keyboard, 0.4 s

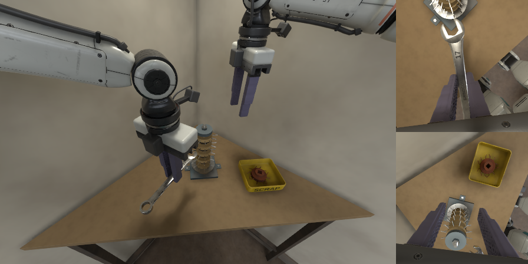R 128 225 398, 0 100 0, 20 0 -98, 60. L -65 330 225, 1 100 1, 85 0 -53, 17. Base. Camera 506, 0 64 77, 100 0 0

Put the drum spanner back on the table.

L> a99 f57 s17 e27 x17
